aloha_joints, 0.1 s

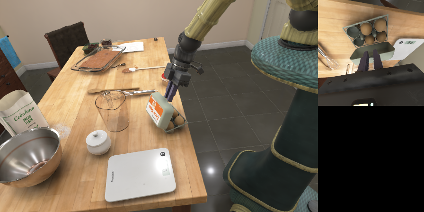R joints -82 54 -42 117 -73 -37 74, 374 422 1014, 17 39 -90, -91 42 1, 14. Torso joints 836. Camera -27 890 1461, 55 -56 -62, -76 -65 -9
[-1.423, 0.934, -0.738, 2.041, -1.272, -0.640, 1.294, 0.13, 0.836]

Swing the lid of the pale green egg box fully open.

[-1.424, 0.964, -0.756, 1.847, -1.658, -0.640, 1.718, 0.13, 0.836]
